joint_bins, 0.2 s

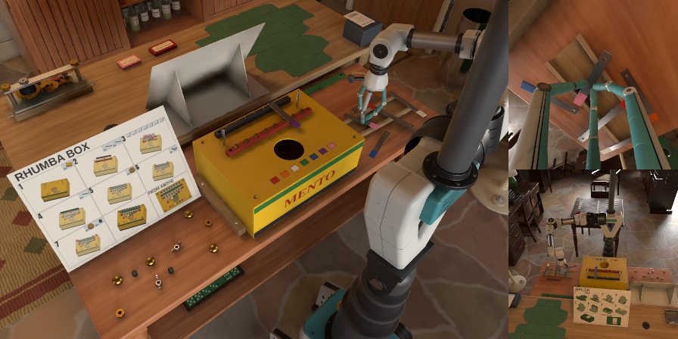R joints 77 85 -86 99 -94 77 -94, 436 -472 789, 0 0 -100, 31 -95 0, 7, tips 0 -19 199, 4 3 200, -4 3 199. Torso joints 293. Base. Camera -116 549 1759, 49 -44 -76, -66 -75 0

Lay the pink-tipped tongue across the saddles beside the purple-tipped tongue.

129 128 129 129 129 130 128 26 128 129 128 127 127 127 129 127 127 128 128 128 128
